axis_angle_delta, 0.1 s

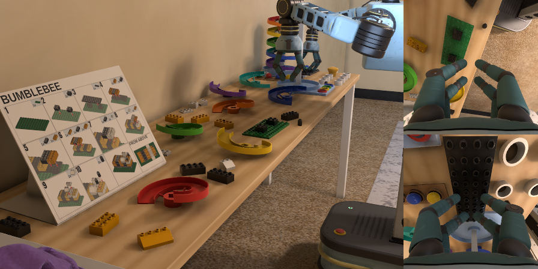R 450 -472 72, 2 18 -98, -100 6 -1, 35, tips 19 -25 131, 19 25 131, -19 12 128, -19 -12 128. L 308 390 191, -1 0 -100, -97 -26 1, 13, tips 18 15 131, 19 -14 131, -19 -14 131, -19 14 131. Base. Camera -135 1959 492, 41 -86 -30, -90 -43 0

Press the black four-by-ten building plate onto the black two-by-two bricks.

right position: -3.1 3.4 4.0; rotation: 0.86 0.50 0.00 0.5; gripper: 2.0; thumb: 0.0 1.1 -0.3; index: 0.0 -1.7 -0.5; middle: 0.0 -0.3 -0.1; ring: 0.0 0.3 -0.1
left position: 0.0 0.0 0.0; gripper: 1.3; thumb: 0.0 0.0 0.0; index: 0.0 0.0 -0.1; middle: 0.0 0.0 -0.1; ring: 0.0 0.0 0.0
base: 0.0 0.0 0.0
